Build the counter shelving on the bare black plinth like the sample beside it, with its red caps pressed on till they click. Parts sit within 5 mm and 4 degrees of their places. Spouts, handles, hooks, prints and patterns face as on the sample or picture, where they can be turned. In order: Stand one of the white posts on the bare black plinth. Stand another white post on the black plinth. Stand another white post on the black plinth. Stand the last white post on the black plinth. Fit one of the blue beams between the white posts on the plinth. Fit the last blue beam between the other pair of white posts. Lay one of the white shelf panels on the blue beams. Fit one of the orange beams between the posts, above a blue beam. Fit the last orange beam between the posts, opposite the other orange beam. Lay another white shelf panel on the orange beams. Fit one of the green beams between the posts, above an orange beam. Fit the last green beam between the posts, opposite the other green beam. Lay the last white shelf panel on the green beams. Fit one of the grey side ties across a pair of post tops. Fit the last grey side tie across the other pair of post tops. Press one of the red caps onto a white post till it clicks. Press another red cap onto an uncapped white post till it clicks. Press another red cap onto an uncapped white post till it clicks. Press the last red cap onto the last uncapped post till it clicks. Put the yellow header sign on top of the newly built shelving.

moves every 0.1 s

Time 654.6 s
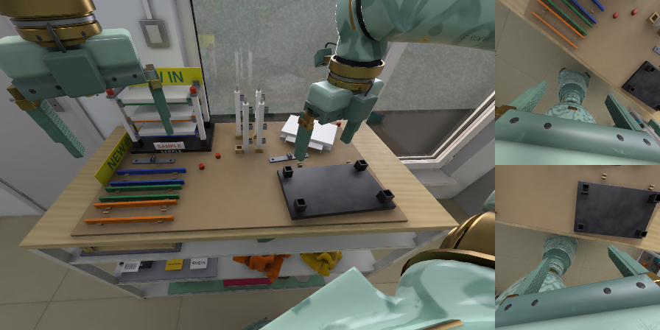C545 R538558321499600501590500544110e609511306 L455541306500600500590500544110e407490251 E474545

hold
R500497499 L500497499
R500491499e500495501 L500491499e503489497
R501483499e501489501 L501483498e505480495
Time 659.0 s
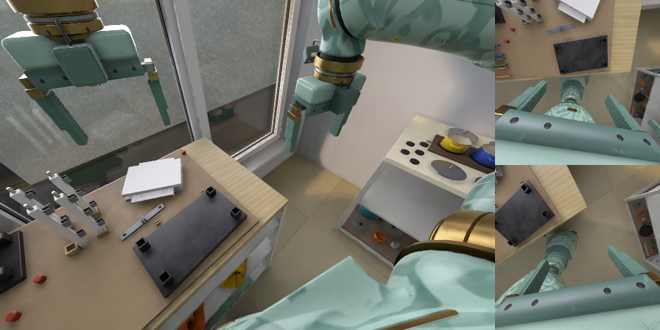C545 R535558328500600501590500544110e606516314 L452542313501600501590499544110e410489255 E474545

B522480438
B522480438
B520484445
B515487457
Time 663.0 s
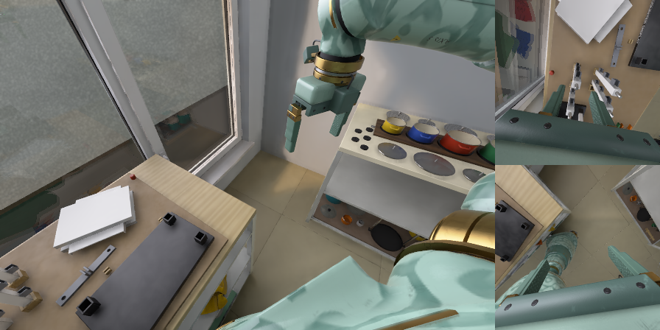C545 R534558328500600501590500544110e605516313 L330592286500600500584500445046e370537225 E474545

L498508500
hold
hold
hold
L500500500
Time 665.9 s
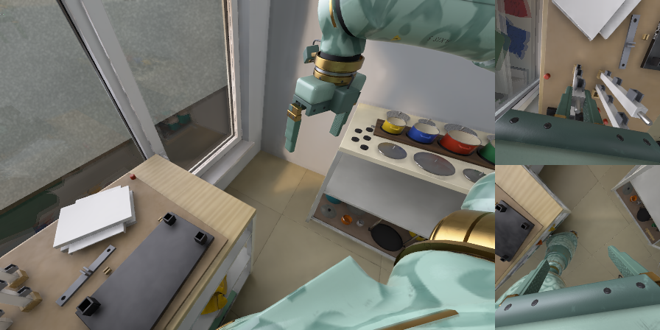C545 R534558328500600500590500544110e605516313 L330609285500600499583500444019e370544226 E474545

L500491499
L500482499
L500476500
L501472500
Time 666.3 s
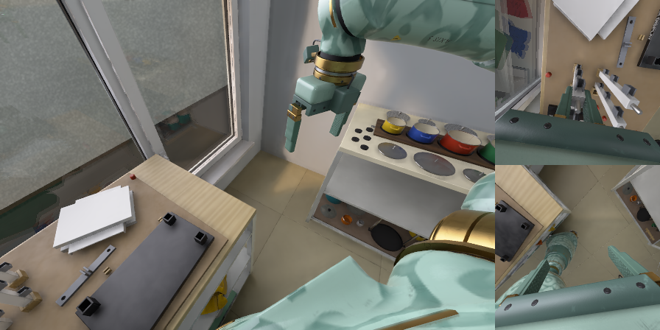C545 R534558328500600500590500544110e605516313 L329603285500600499583500444019e370542225 E474545

L503471501500501500500
L505471502500503500500
L511477505500509500500
L517482507500517500500
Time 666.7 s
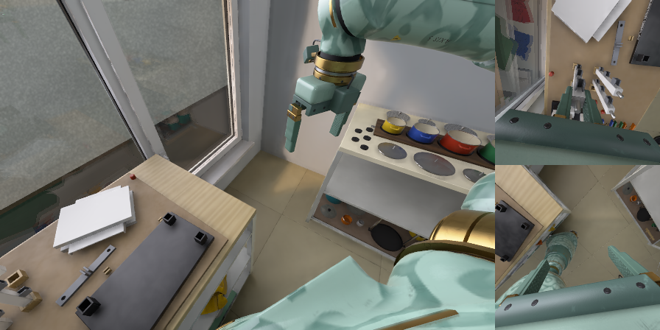C545 R534558328500600500590500544110e605516313 L332592286500600499579500439019e370537225 E474545

L525486511500524500500
L531489513500528500500
L534492514500531500500
L536493515500533499500
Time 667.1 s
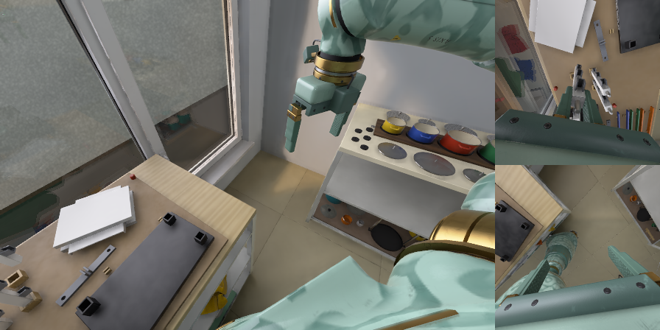C545 R534558328500600500590500544110e605516313 L345587292499600499548500412019e370536224 E474545

L537494516500533499500e502497507
L539494517501533499500
L538494516500533500500
L538495516500534500500
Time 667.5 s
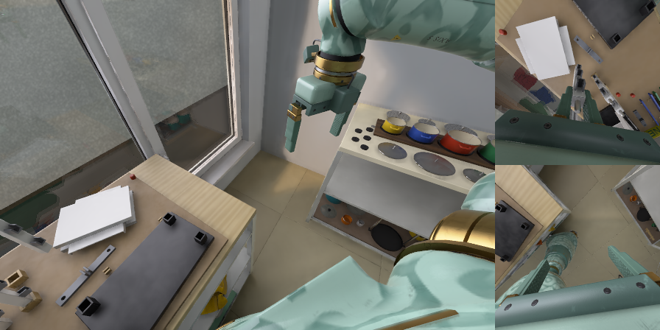C545 R534558328500600500590500544110e605516313 L359585298500600500506500400019e371536228 E474545

L538494517500534499500
L537494516500533499500
L538495516500533500500
L537495516500533500500
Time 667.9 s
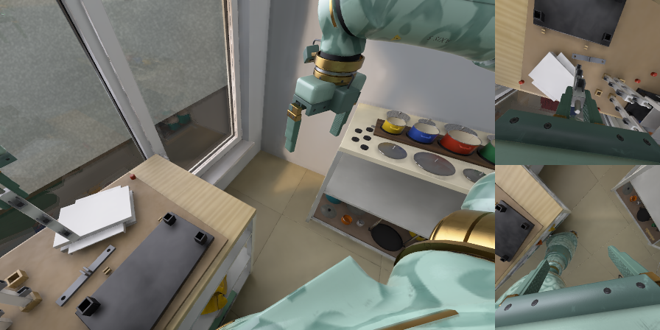C545 R534558328500600500590500544110e605516313 L377582307500600499450499413019e373537235 E474545

L538494516501534499500
L538494516501533499500
L538494516500533500500
L537495516500533500500
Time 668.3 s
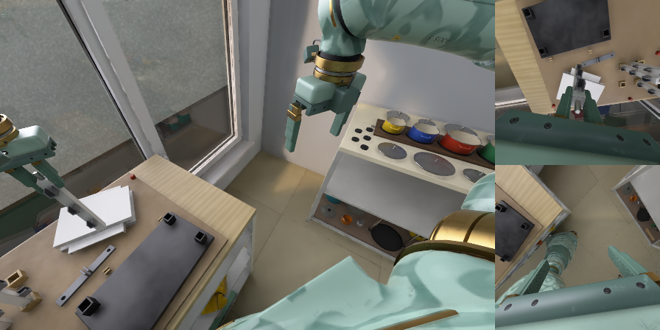C545 R534558328500600500590500544110e605516313 L394580314500600500414500449019e378538245 E474545

L538494517500533500500
L538494516500533500500
L538494516501534500500
L537495515501533500500
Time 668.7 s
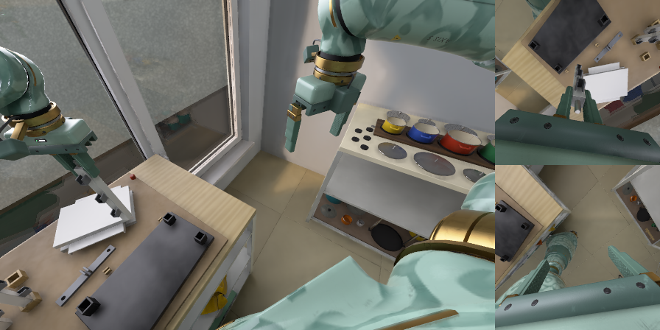C545 R534558328500600500590500544110e605516313 L411578321500600500400500499019e386539256 E474545

L534496514500530499500
L530498513500527499500
L525500511501522500500
L520502508501516500500
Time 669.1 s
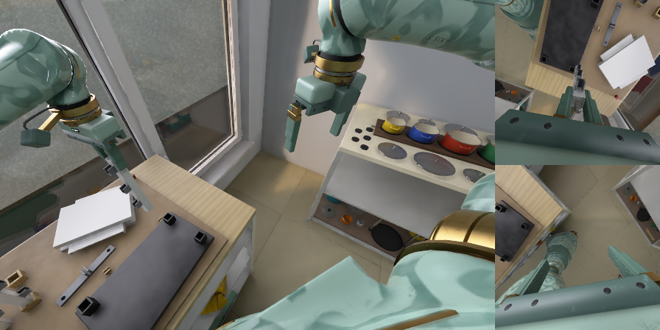C545 R534558328500600500590500544110e605516313 L424577327500600500408500539019e394541264 E474545

L517506506500510500500
L514511506
L510512504
L505511502
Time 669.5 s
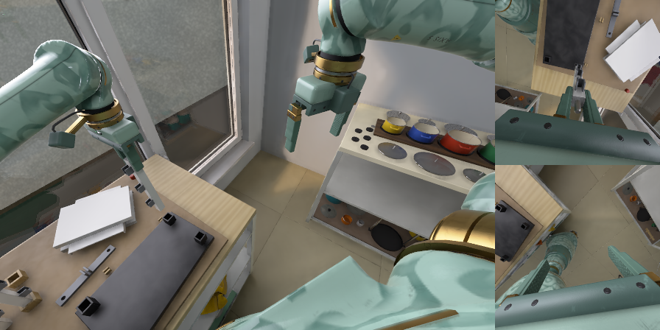C545 R534558328500600500590500544110e605516313 L430582330500600500412500547019e399544268 E474545

L502509500
L500506499
L500503499
hold
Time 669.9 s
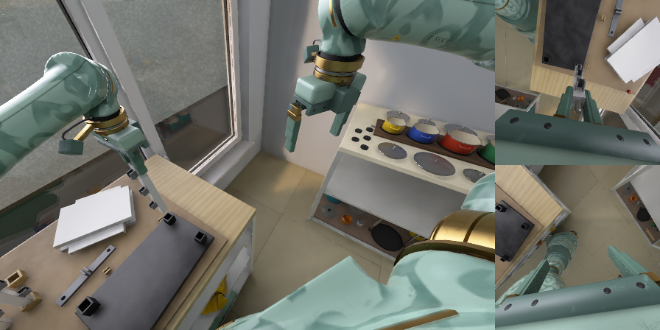C545 R534558328500600500590500544110e605516313 L431585330500600500412500547019e399547268 E474545

hold
hold
hold
hold
L500498499
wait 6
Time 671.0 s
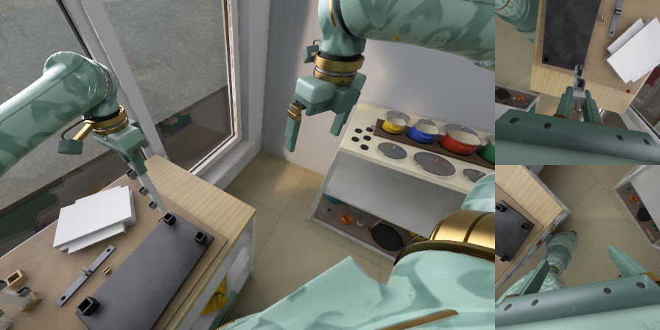C545 R534558328500600500590500544110e605516313 L431585330500600500412500547019e399547267 E474545

L501507500500501500500
L501514500
L501518500
L501517500
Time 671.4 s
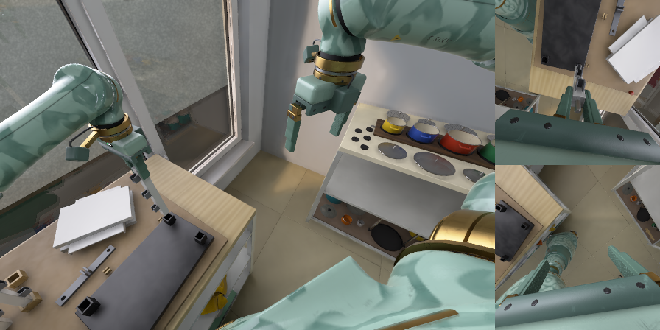C545 R534558328500600500590500544110e605516313 L431590330500600500412500548019e400551267 E474545

L501513500
L500508500
L500504500
hold
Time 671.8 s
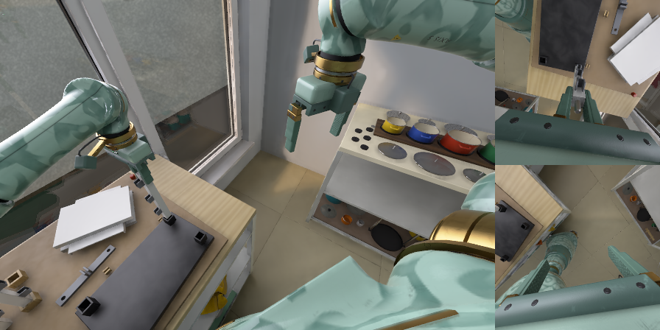C545 R534558328500600500590500544110e605516313 L431594331500600500412500548019e400554267 E474545

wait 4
L500499499
hold
hold
L500501499
L500503500
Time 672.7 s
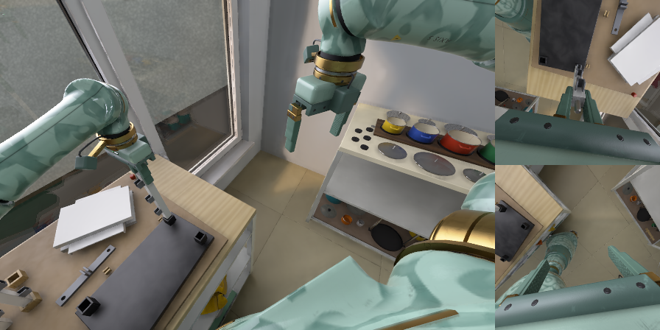C545 R534558328500600500590500544110e605516313 L431595330500600500412500548019e400554267 E474545

L500503500
L500502499
L500502499
L500502499
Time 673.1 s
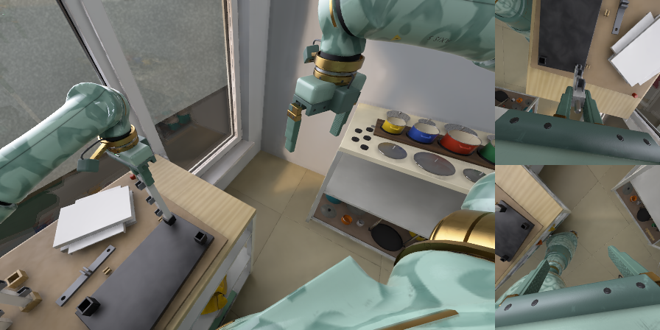C545 R534558328500600500590500544110e605516313 L431596330500600500412500548019e400555267 E474545

hold
L501500500
L501500500499500500500
hold
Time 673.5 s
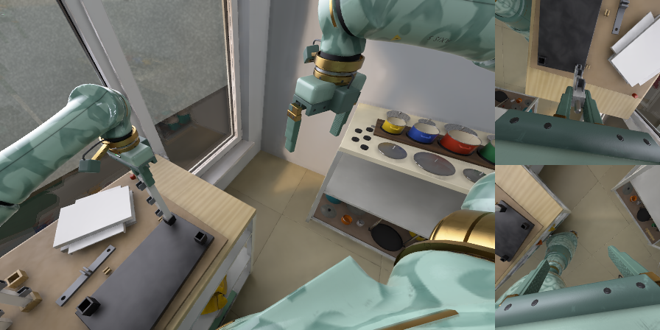C545 R534558328500600500590500544110e605516313 L431597331500600499412500548019e401555267 E474545

L500499499
L500500499
L500504499
L500508499
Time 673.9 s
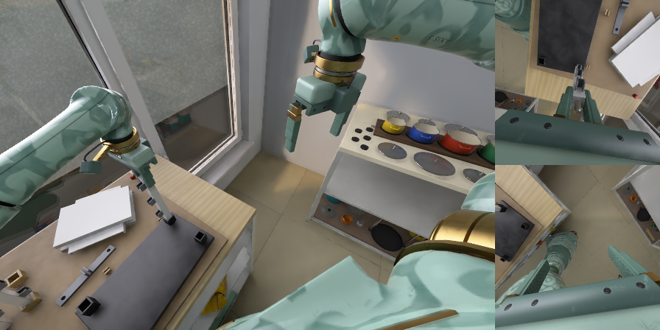C545 R534558328500600500590500544110e605516313 L431598331500600499412500548019e401556267 E474545

L500510499
L500510499
L501509499
L501507499
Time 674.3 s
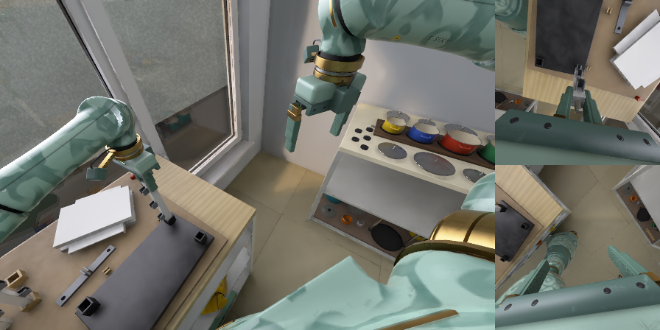C545 R534558328500600500590500544110e605516313 L431603330500600499412500548019e401559266 E474545

L500505499
L500505500
hold
hold
L500500499
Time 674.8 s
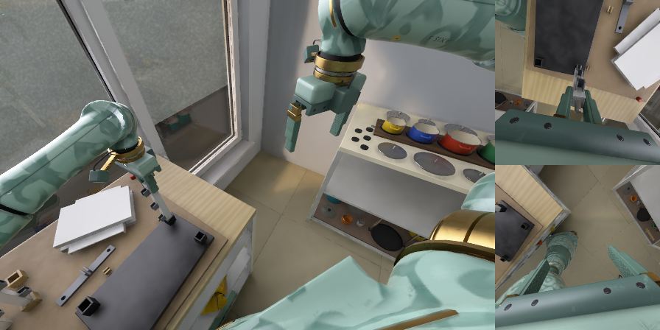C545 R534558328500600500590500544110e605516313 L431604331500600499412500548019e402560266 E474545

hold
E502500
E517500
E544500
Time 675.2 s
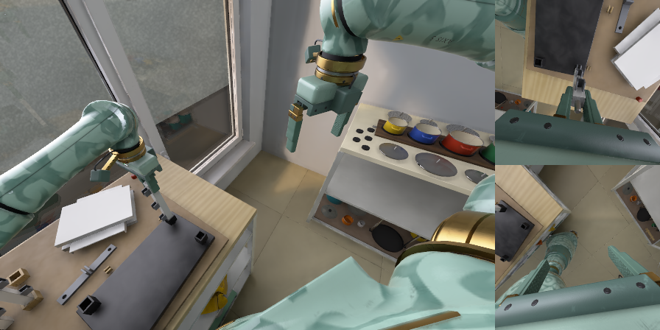C545 R536558327500600500590500543110e606516311 L433604332500600499413500549019e402560268 E475545

E578500
E609500
E631500
E641500
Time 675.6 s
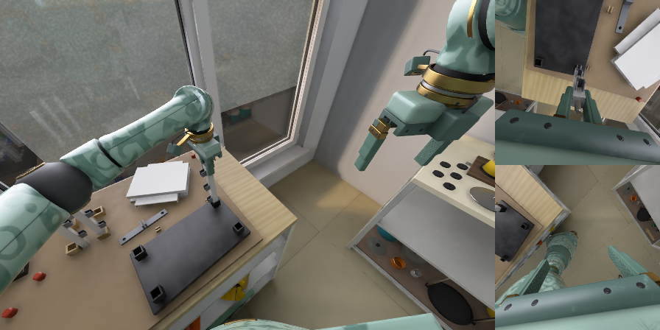C545 R572558305500600501600500503110e629516263 L478604350500600499440500580019e425560303 E498545

E637499
E619499
E590500
E554500
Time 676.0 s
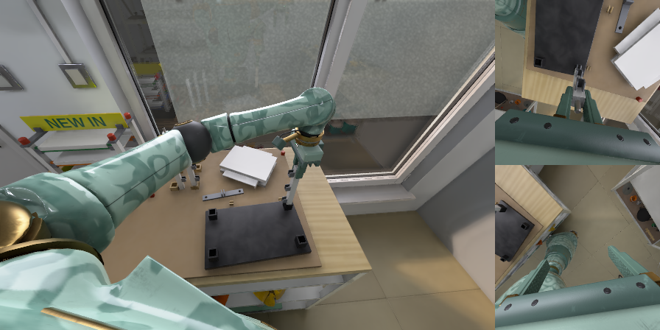C545 R600558257500600501587500451110e628516191 L543604344499600500489500599019e473560332 E529545

hold
hold
hold
hold
hold
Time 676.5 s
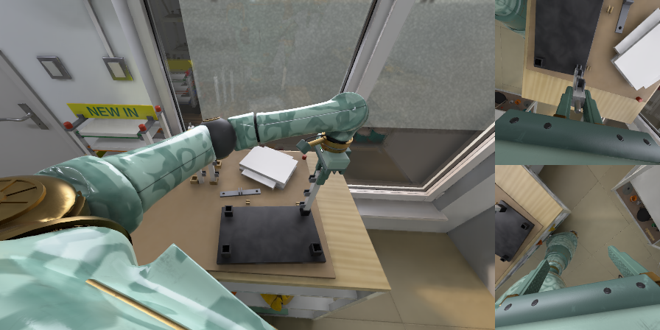C545 R602558249500600501583500444110e624516180 L553604340499600500498500600019e483560334 E534545

hold
L500500499500500500520
hold
hold
hold
